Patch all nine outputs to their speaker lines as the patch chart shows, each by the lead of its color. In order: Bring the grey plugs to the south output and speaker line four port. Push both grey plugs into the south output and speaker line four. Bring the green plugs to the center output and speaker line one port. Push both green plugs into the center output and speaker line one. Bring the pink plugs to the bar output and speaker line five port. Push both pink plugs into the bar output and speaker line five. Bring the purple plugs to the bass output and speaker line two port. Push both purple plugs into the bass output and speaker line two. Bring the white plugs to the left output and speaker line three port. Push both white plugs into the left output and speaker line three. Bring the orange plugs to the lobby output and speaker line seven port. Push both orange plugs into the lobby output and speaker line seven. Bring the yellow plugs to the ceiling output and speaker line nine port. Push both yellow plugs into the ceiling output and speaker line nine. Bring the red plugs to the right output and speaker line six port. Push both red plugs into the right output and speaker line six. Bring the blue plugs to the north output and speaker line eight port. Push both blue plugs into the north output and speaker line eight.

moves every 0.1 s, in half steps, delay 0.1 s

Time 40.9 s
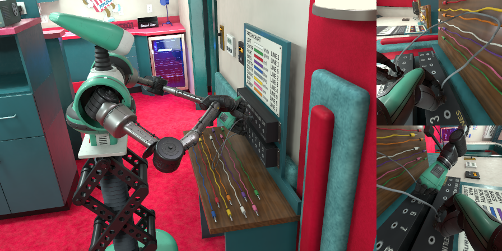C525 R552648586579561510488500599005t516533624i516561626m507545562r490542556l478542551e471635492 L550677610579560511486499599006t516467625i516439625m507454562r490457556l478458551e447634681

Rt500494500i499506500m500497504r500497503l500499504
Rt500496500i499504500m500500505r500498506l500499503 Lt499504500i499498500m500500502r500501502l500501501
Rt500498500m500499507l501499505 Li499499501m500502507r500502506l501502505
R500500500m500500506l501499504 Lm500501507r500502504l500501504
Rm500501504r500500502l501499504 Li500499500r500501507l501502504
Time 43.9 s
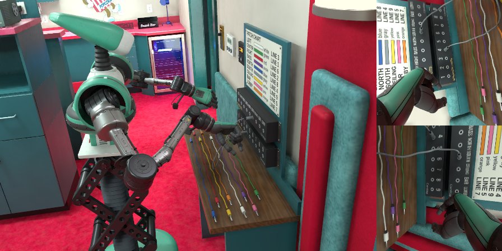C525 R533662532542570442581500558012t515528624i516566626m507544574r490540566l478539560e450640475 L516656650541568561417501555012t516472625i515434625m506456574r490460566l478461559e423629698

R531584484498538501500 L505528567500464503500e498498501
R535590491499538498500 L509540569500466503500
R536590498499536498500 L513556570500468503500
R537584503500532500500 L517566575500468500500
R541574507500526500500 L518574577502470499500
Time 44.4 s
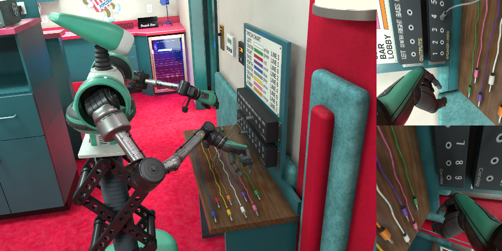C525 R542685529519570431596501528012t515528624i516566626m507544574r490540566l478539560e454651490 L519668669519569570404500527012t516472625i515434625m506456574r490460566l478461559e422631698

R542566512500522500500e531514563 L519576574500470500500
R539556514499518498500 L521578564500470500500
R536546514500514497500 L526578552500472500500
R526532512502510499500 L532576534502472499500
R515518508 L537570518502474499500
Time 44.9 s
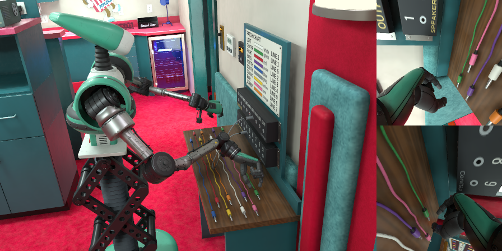C525 R550699532507570429599501511012t515528624i516566626m507544574r490540566l478539560e461654505 L524688686499569572400500499012t516472625i515434625m506456574r490460566l478461559e427640690

R507506505 L539558503500480500500
R503502500500500500500 L537546497500488500500
R500500500 L530528495502494499500
L521514497
L511504498
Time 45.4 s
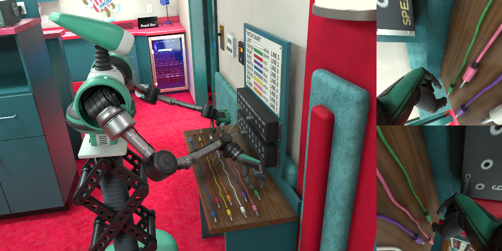C525 R551700532507570429599501510012t515528624i516566626m507544574r490540566l478539560e461653507 L532699686491568572401500487012t516472625i515434625m506456574r490460566l478461559e436646680

hold
hold
R500500500
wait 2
L497498500
hold
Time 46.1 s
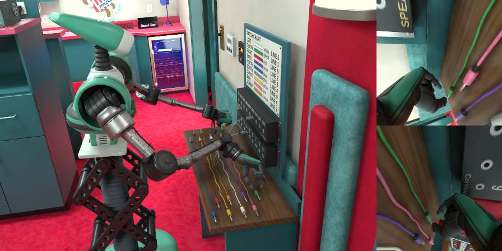C525 R551700532507570429599501510012t515528624i516566626m507544574r490540566l478539560e461653507 L533699686491568572401500488012t516472625i515434625m506456574r490460566l478461559e436646680

hold
hold
R501506502 L503506497497506500500
R503514500500498500500 L505512496497510500500
R503520500 L503516497500512500500
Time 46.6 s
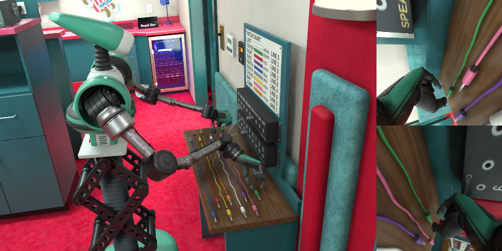C525 R552701532507570429599501511012t515528624i516566626m507544574r490540566l478539560e461654507 L533701686494569572400500492012t516472625i515434625m506456574r490460566l478461559e435646680

R501522502502498499500 L503520497500510500500
R501522502 L502522499e500498503
R499518498 L499520498e502500499
R497514500 L497514500
R496506501 L496508498500502500500
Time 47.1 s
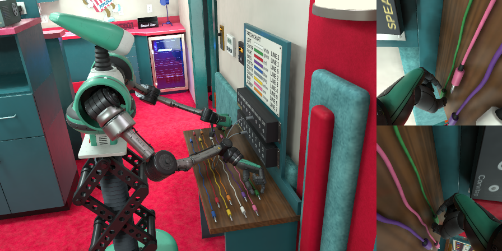C525 R552706532508570429599500512012t515527624i516566626m507544574r490540566l478539560e461655508 L534706686497569572400500496013t515472625i515434625m506456574r490460566l478461559e435646680

R494504500 L494506500
R494506500i500499499 L496506501
R497506500498500501500 L496506501
R499504498 Li500502500
Ri500498500
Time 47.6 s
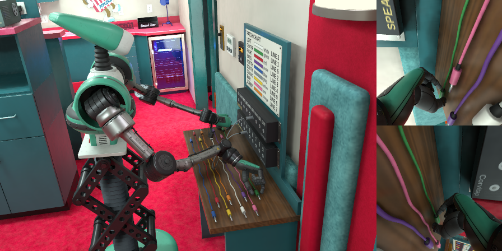C525 R551707533508570429599500512012t514528624i515567625m507544574r490540566l478539560e460655508 L533706685498569572400501497012t514471624i515433626m506456574r490460566l478461559e435646680

Rt501502500i500497500 Lt501498500i500504500
Rt501507498i501492498m500500498r500501498l501500498 Lt501496500i501506500
Rt502513497i502487496m500500497r500500497 Lt501495500i501507500
R499504498t502513497i502486496m500500497l501500497 Lt501495500i501508499
Rm500500497r500500497 Lt500496500i501509499
Rm500500497r500500497l501500497 Lt500496500i501509499
Rt501508498i501490498m500500497 Lt500496500i501508499
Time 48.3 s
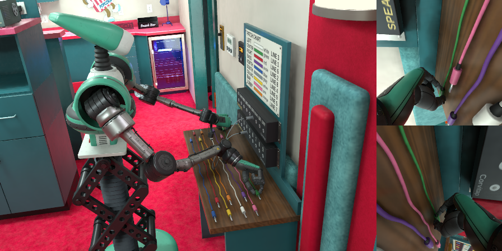C525 R551707532508570429599500512001t515536623i516560624m507544570r490540562l479539556e460655508 L533705686499569572400501497004t515466624i515438626m506456574r490460566l478461559e434646681

Ri502490497m500500497r500500497l500500498 Lt501500500i501509499
Rt502509497i502489497m500500497l500500498 Lt501495498i502509497
Lt501490496i502514495m500500497r500500497l501499498
Rt502510497m500500497r500501498l500501498 Lt502485494i503517493
R499500498 L497502500m500500497r500500497l501499497
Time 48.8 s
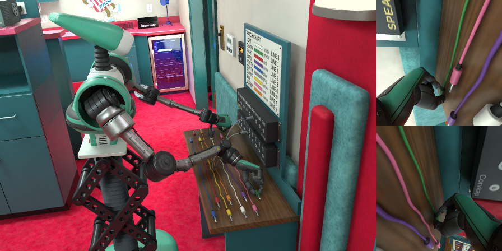C525 R551706533508570429599500512001t515536623i516560624m507544566r490540559l479539553e460655508 L533705686499569572400501497001t515464624i515440626m506456573r490460564l479461558e434646681

R499494498 L497496500t501487496m500500497r500500497
R499482498t501510497i502488496m500501498r500501499l500501499 L498486501m500500497l501500498
R502472499t501506498i501493498r500501499 L500474500t501491498i502511497m500500497r500500497l500500498
R500462500t500503499i500497499l500501499 L500460500t501493498i501507498m500500497l500500498
R500458500m500500501r500501500 L500456500m500500497r500499497l500499498
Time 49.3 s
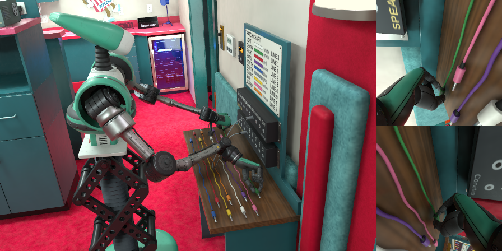C525 R551702532508570429599501512002t515535623i516559625m507545563r490541557l478541552e460654506 L533702685498569572400500497002t515465624i516442626m506456568r490460560l479460554e434645682

R500470500l500500501 L500470500m500500497
L500490500l500499499
hold
hold
hold
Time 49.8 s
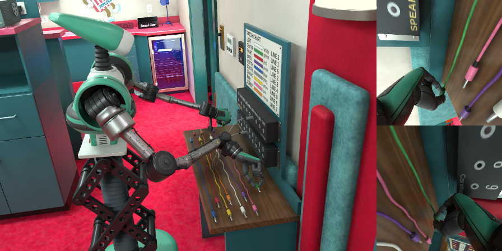C525 R551698532508570429599501512002t515535623i516560625m507545564r490542557l478541552e461654506 L533697686498569572400500497002t515465624i516441626m506456565r490459558l478459553e434644683

hold
R489498499500498500500 L487498498
R473496497 L473498497500502500500
R452496494500496500500 L454496495500504500500
R431494491500492500500e463504448 L434494491500506500500
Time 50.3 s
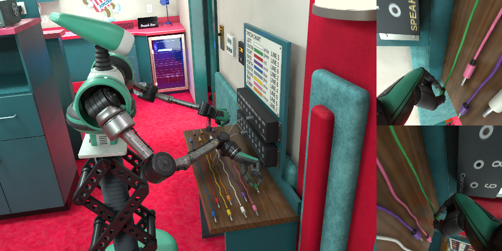C525 R547697532509570429599501513002t515535623i516560625m507545564r490542557l478541552e457655502 L529697685499569572400500498002t515465624i516441626m506456565r490459558l478459553e429643686

R413492488500490500500t500504499i501495499m500500501r500500501e454500434 L417492490500508500500t501492498r500499500
R403492486500490500500t500506499i501494499r499500500 L403492489500508500500t501490497i502509497m500500499r500499499
R398494485498490501500t500507498i501492498m499500500l501500499 L400492488500510500500t501489497i502511497l500499499e436458548
R399492487498490501500t500509498i501491497m500500499r500501499 L400492488500510500500t501487496i502512496m500499498r500499498e440450544
R400492488498490501500t501510497i502490496r500501498 L400494488501508502500t502486495i502513495e443446538
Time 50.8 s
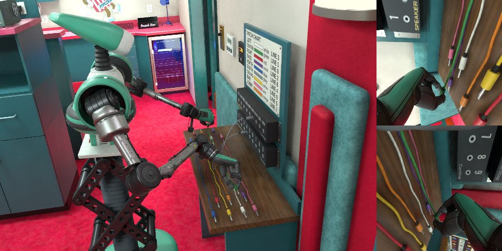C525 R523695529516570430597500523002t515535623i516560625m506545564r490542557l478541552e443654484 L506695682506569572400501507002t515465624i516441626m506456564r490458557l478459552e412634698

R407490490498488501500t501511496i502489496m500500499 L405492485501510502500t501485495i502515494l500500499
R425484496498484501500 L422486474498514501500
R447476506500480503500t501512496i501488496l500501500 L445480463498518501500
R477466517501472502500 L478468447501524502500t502486495
R501460526500468500500 L505460432501530502500
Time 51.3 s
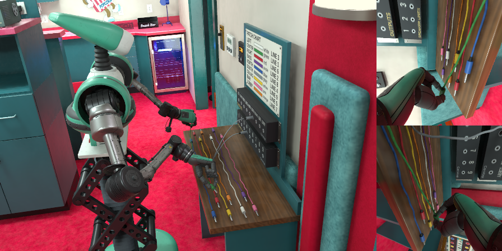C525 R504690529527570434592501538001t515536623i516559625m507545563r490543556l478542551e435646472 L486691674515569570402501520002t515464624i516441626m506455563r490457556l478458551e403623704

R516454531500464500500 L527454421500534500500t502488496i502513496
R522452534498462501500t501510497i502490497 L537452415500536500500t501492498i501508498
R523450536500462500500t500508498i501492498 L542448417500536500500
R523448539500464500500t501510497i502490497 L540448421498538501500t501491497i501510497
R521444545501464502500t501511496i502489496 L536450435498538501500t502489496i502511496
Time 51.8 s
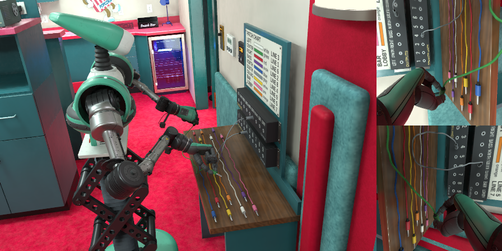C525 R510678538548569446574501567001t515536624i516559625m507545563r490543556l478542551e439639468 L495678653536569563414500550002t515465624i516441626m506455563r490457556l478458551e409627702

R516438555501466502500t501512496i502488496e531482502 L532454448499538498500t502488496i502512496
R511430565500468500500i501487496e540494516 L529456467499538498500t502486495i502514495
R509424574502470499500e546504529 L526458481498538501500t502485495i503515495
R507424579502472499500 L524458488498538501500
R507422579500472500500 L523458490498538501500
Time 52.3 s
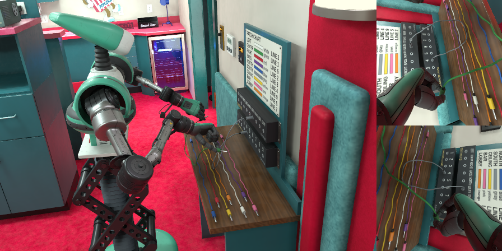C525 R514660555561570463551501586001t515536623i516559625m507545563r490543556l478542551e450639474 L504666641555570546436499577002t515465624i516441626m506455563r490457556l478458551e411621704

R508428580501470502500 L525460492498538501500
R512434582501468502500 L526460493498538501500
R518446585501468502500 L526458493498536501500
R522458587501466502500 L525460492497536500500
R526472591501464502500 L526468493497534500500
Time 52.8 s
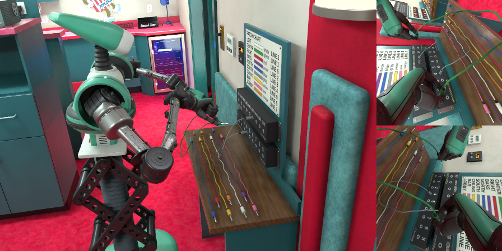C525 R518643578569570481525501597001t515536623i516559625m507545563r490543556l478542551e466639489 L511655638566571525466499594002t515464624i517441626m506455563r490457556l478458551e412613706

R531480594501462502500 L529478496500532500500
R533486593501462502500 L534500502500524500500
R533490590501466502500 L536522508498516501500
R529496586503472500500 L540542513
R522502581503480500500 L541556517t502489497i500510496
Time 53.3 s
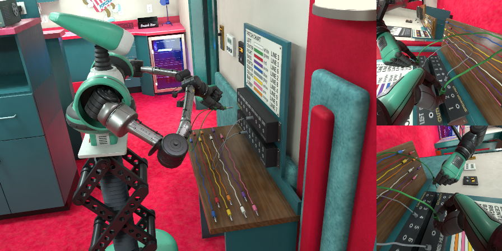C525 R526638604570571504492502600001t515536623i516559625m507545563r490543556l478542551e476635506 L520655638570571509487500599002t515464624i517441626m506455563r490457556l478458551e418616704

R519510574501488502500 L543562519t503491497i500509497
R513516568 L541560517t503489497i501510497
R512520563 L537554515t502488496i501512496
R514520556502500499500 L532546512t502486495i502514495
R516520547 L526534506t501485495i502515494
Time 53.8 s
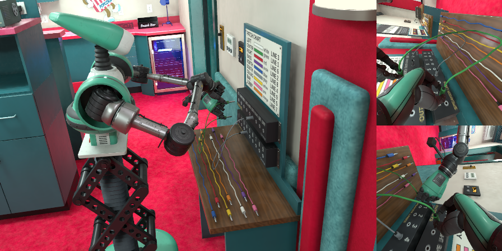C525 R530641624569572510485501599001t515536623i516559625m507545563r490543556l478542551e480634522 L531671642569571509488500599002t516464624i516441626m506455563r490457556l478458551e424624700

R519522534 L521524503t501487496i502514496
R520520520 L513516502t500491497i501509497
R518518508 L507508502t500493498i501507498
R515514503t502510497i502489496m500501499 L503502500m500501501r500500501l501500501
R510508499t501506499i501494498 L500500500
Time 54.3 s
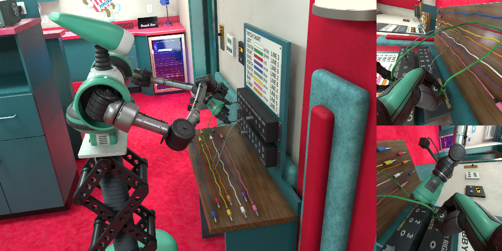C525 R535646630569572510485501599001t515536623i516559625m507545563r490543556l478542551e480634527 L535676643570571509488500599002t516465624i516441626m506455563r490457556l478458551e427627698

R503502500t501504499i501495498m500500501r500500501l500499500 Lm500501502
R500500500t501505499l501499501
Rm500499502
Rr500499501
hold
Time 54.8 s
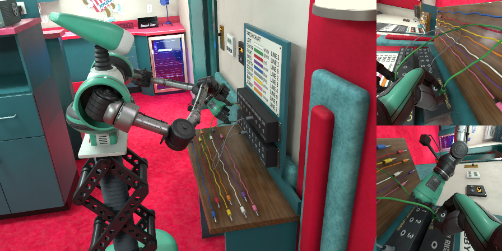C525 R536647631569571510485501599002t515535624i516559625m507544564r490543557l479541552e480634527 L535676643570571509488500599002t516465624i516441626m506456565r490457557l479458552e427627698

R500500500
R503500500 L503498500500502500500
R504500502500502500500 L506498500500504500500
R505500503500504500500 L508498501500504503500
R507500502500504503500 L508498501500504503500
R510498502500504503500 L510498502500504503500
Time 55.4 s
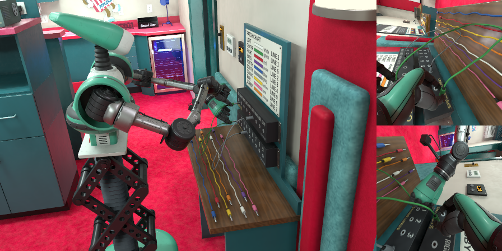C525 R537647631569572509486501599002t515535624i516559625m507544564r490542558l479541552e480634528 L536676643569572507490500600002t516465624i516441626m506456565r490457557l479458552e428627697

R510498502 L511498501
R510500502 L511498501
R508498501 L508498501
R508498501 L508498501
R506500500 L506500500
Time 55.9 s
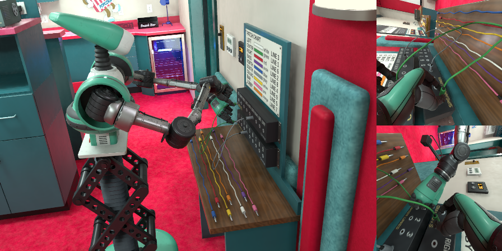C525 R540647631568572508488501599002t515535624i516559625m507544564r490542558l479541552e480633530 L539676644568573506492500600002t516465624i516441626m506456565r490457557l479458552e430628695

R503500500 L503500500
hold
hold
hold
hold
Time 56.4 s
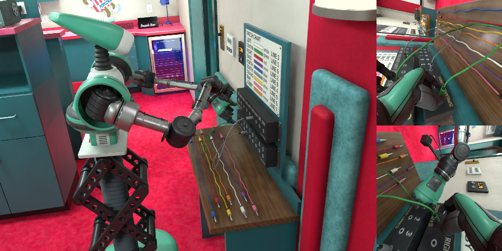C525 R540647631569572508488501599002t515535624i516559625m507544564r490542558l479541552e480633530 L540676644568573506491500600002t516465624i516441626m506456565r490457557l479458552e431628695

hold
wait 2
R508500501t500510497i501492498m500500501 L508500501t500489496i502511496
R517500501t501513496i502490497m500501500r500501499 L515500503t500487495i502514495m500499499e512500495
R521498503i502489497m500501499 L520500504r499500499e516498494
R524500500t500515495i502486495l500501499 L522500504t500486495i502515495m500499498l500500499
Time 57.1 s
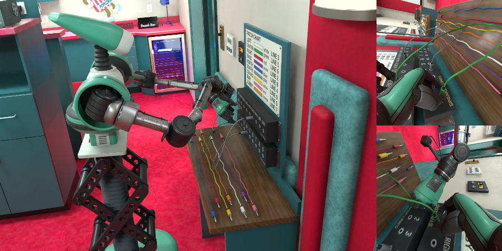C525 R541647632568573508488501599001t517536624i516559625m507545564r490542557l479541552e481632531 L541676644568573506492500600001t516464624i516441626m506455564r490457557l479458552e433628694

R524502500t499518493i502484494m500500499 L520500504t500483494i503518493
R520504501t500520492i503482492r500500499 L515502503t501480493i504521492r500499499
Rt500523490i503480491 L511500504499500498500t501478491i504523490
Rt499518493i502484493 Lt501482493i503518493
Rt499506498i500494498 Lt499494498i498507498r500501500
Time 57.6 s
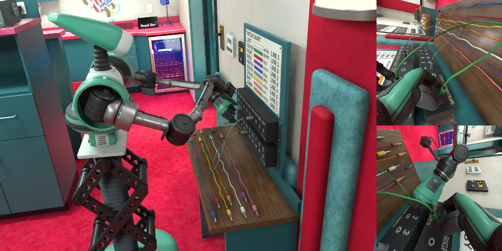C525 R543646632568572508487500599000t519537624i519557625m507545563r490543556l478542551e481631532 L543675644569572506492500600001t517464624i519442626m506455563r490457556l478458551e434629693

Rt499499500i499501500 Lt499501500i497500500
Rt499499500i499502500 Lt499502500i498499500
Rt499498500i499502500 Lt499502500i499498499
Rt500498500i499502500 L506502500t499503500i499498499
Rt500498500i499502500 Lt500504500i499497499
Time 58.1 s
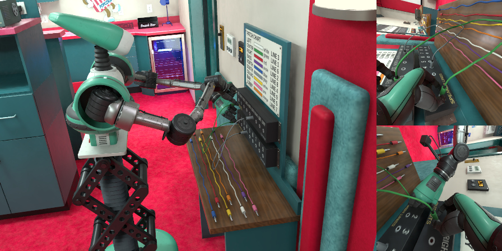C525 R545647632568573508488501599004t518533624i517560625m507545563r490543556l478542551e481631532 L545676645569572505492500600005t516466624i516439626m507455563r490458556l478458551e434629693

Lt500503500i499497500
Lm500501504r500502502l500501503
Rt499499500m500500502r500499503l500499501 Li500499500r500501506
R500500500t498498500i499501500m500497504r500499504l501497503 L497500500502500499500m500501508r500500505l501502506
R493502498501500492500i499502500m500499507l501498505 L492504499501498492500m500500505r500500504
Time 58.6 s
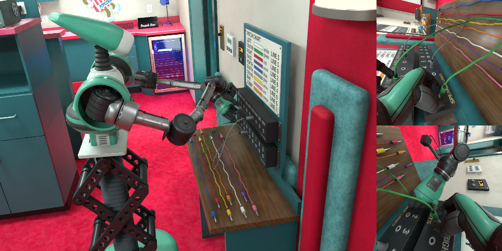C525 R545647632568572508488501599007t517532624i516562625m507545564r490542558l478541552e481631532 L544676645569572506492500600009t516470624i515435625m507456566r490459560l478459554e434629693

R487504498503498482500m500500504r500499506l500499503 L486506499501494483500t500501501m500500504l500500503
R485506497503498479500t499499500m500500503l500500502 L482506497503494479500m500500502r500500502l500500502
R485506497501498480500m500500502r500499505l500500502 L482504494503494479500m500500502r500500502l500500502
R490502498502500487500r500500502 L488502495502496487500m500500502r500500502l501501502
Rm500500502r500500502l500500502 Lm499500502r500500502
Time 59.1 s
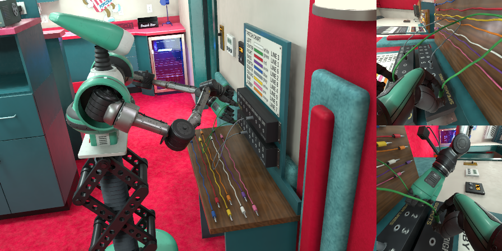C525 R542648631578561510487501599009t515530624i515564625m507543570r490540565l479539556e479636527 L541677644579561510487500599010t515471625i515436625m507456572r490459564l478461558e428629696

R500500500500500500500m499500502l500500502
Rm499500502 Lm500500502r500500501
Rm500500502 Lm500500501
R494500500l500500501
R489502499m500501502
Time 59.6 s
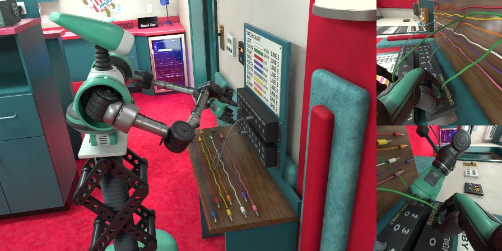C525 R542648631579561510487500599009t515530624i515564625m506543573r490541566l478539559e479636527 L541677644579561511487499599010t515471625i515436625m506457574r490459565l479461559e428629696

hold
hold
hold
Rt500504500i500497500 Lt499494500i500504500
hold
R499498498499500498500i500497500 Lt500494500i501505500
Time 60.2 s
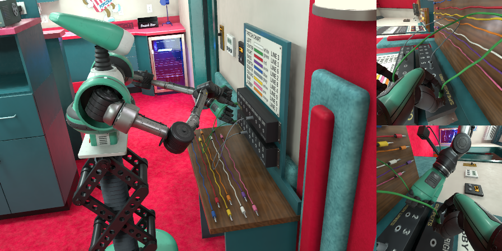C525 R541649631579561510487500599007t515531624i515563625m506544574r490541566l478539559e478637527 L541677644579561511487499599007t515468625i515437625m506457574r490459565l479461559e428629696

Rt500503500i500497500 Lt500499499i500505500
Rt499503500i500497500 Li500505500
R500500500i500496500 L500500500t501488496i501509497m500500499l500500499
Rt500504499i500496499 Lt502477492i503518492m500500497r500500497l500500498
Rt502514495i503486495m500500497r500500497l501500498 Lt504469487i505525487l501500497
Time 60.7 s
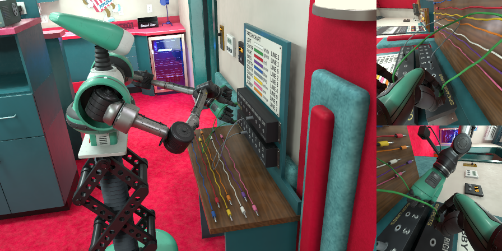C525 R541648631579560510487501599003t515534624i516560626m506544574r490541566l478539559e478637527 L541677644579561511487499599002t515466624i516442626m506456574r490459565l479461559e428629696

Rt503524490i504477490 Lm500500497r500500497
Rt503526488i505475488m500500497l501501497 Lt504472488m500500497r500500497l501499497
R503498500t503526489i503474488m500500497r500500497 L503498500m500500497
R507498502t503524490i500474487m500500497l500500498 L507498502m500500497r500500497l500500498
R515496503m500500497r500500497l500500498 L514498504499500498500m500500497r500500497l500500498
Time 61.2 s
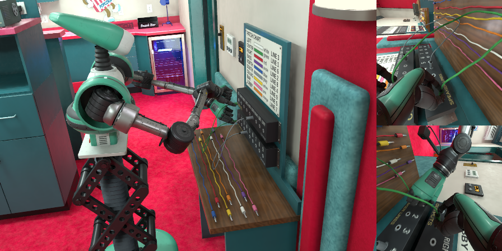C525 R541648631579560510487501599000t514537623i516559625m506544570r490541562l479540556e478637527 L541677644579561511487499599000t515464624i516442625m506456569r490459561l479460555e428630696

R520498501t505525489i505475488m500500497r500500497l500500498 L518498506
R523498499 L521498506m500500497r500499497l500499498
R527500498t502526489m500500497r500500497l500501498 L524500506
R524500500 L525500508t501472488m500500497
R524500498m500500497r499501498l500501498 L526500509m500499498r499499499l500499499
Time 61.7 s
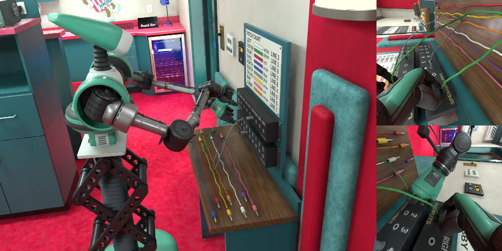C525 R543648632579561510486501599000t517536624i516558625m506544566r491541559l479541553e479635528 L543676644579561510488500599000t517464624i516442625m506456565r490459557l479460552e429631695

R527500498 L524500506
R530500498 L521500506
R530500498m500501498r500501499l500500499
R527500498 L517500507
L514500504
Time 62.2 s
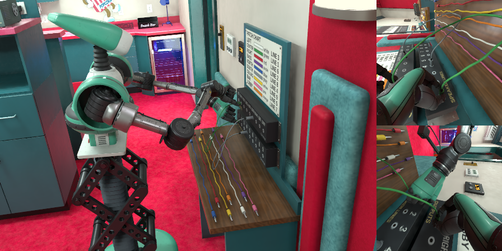C525 R546648632579561510486501599000t518536624i516557624m506545563r490542557l478541551e480634529 L545676645579561510488500599001t517464624i516442625m506455563r490458556l478459551e430631694

L508502501
R513500497 L503502497
R506502498 L502502499
R502502499t500527488r500501499 L502500499
R499500498 L504500499
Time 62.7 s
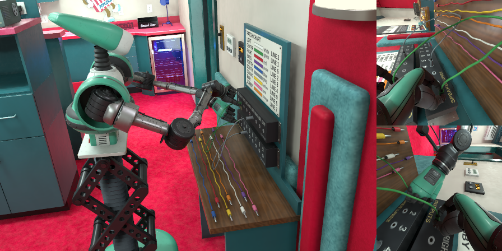C525 R546648632579561510486501599001t517536624i516557624m506545562r490542556l478541551e479635529 L544676644579560510487500599001t516464624i516442625m506455563r490458556l478459551e430631695

L507500499t500472488m500500499r500499499
R503498500t501523490i504479491
R506498500t500521492i503482493
Rt500517494i503485495
Rt500520492i503482493
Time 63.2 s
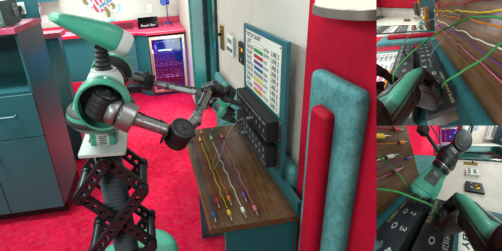C525 R546648632579560510487501599001t516535624i516557625m506545562r490543556l478541551e479635529 L544676644579560510487500599001t516464624i516442625m506455563r490457556l478459551e430631695

Rt501523491i504479491
Rt501526489i504477489
Rt500513496i502488496 Lt499485495i502513495
Rt500499500i501500500 Lt500499500i500501500
Ri500501500 Lt500501500i500499500
R504500499t500499500i500502500 Lt500501500i500498500
Rt499499500i499502500 Lt500501500i500498500
Rt499498500i499503500 Lt500502500i500497500
Rt499494500i499506500m500499504r500499504l500500502 Lt499506499i499495500m500501504r500500503l500500502
